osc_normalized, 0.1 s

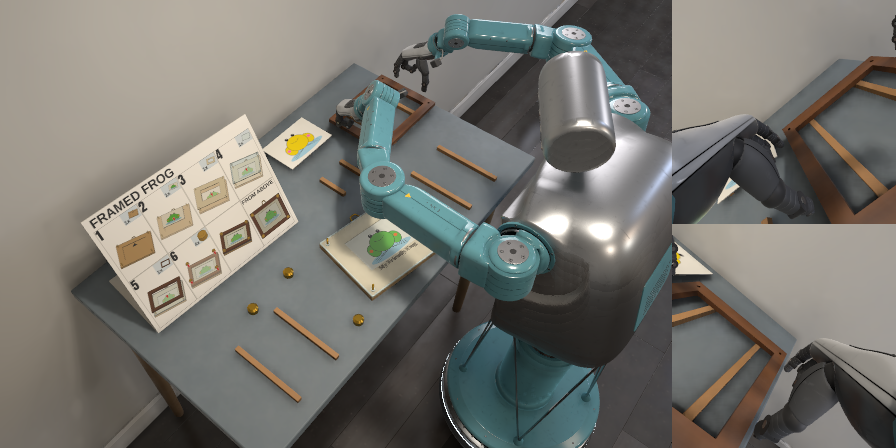R 685 -288 45, 0 8 -100, 100 0 0, 55, tips 15 -1 125, 15 94 125, 6 44 74. L 685 -27 45, 0 -8 -100, -100 -1 0, 55, tips 15 1 125, 15 -94 125, 6 -44 74. Base. Camera -54 916 1234, 39 -46 -80, -77 -64 -1

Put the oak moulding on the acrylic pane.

[0.000, 0.005, -0.035, 0.000, 0.000, 0.000, -0.14, 0.000, 0.000, 0.000, 0.000, 0.000, 0.000, 0.000, 0.000, 0.000, -0.001, -0.005, -0.034, 0.000, 0.000, 0.000, -0.15, 0.000, 0.000, 0.000, 0.000, 0.000, 0.000, 0.000, 0.000, 0.000, 0.000, 0.000, 0.000]
